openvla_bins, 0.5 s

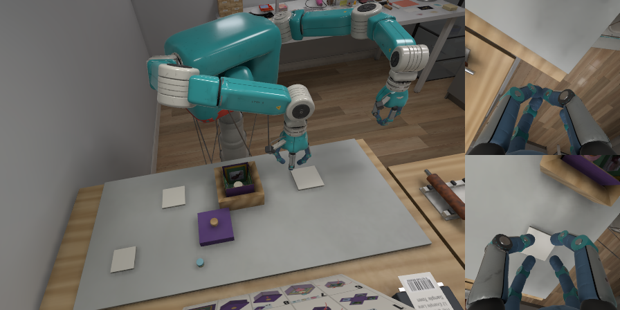R 179 18 776, 9 68 73, 18 -73 66, 33, tips 0 -23 123, 24 0 123, 0 24 123, -24 0 123. L 496 -114 844, 9 69 72, -99 2 10, 0, tips 0 5 123, 9 0 123, 0 -9 123, -46 0 123. Base. Camera 729, -9 -69 -72

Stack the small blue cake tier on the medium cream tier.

60 189 99 129 147 148 67 128 128 128 128 128 128 128 128 128 128 128 128 128 127 128 128 128 128 0 128 128 128 128 128 128 128 128 128 128 128 128 129 128 128
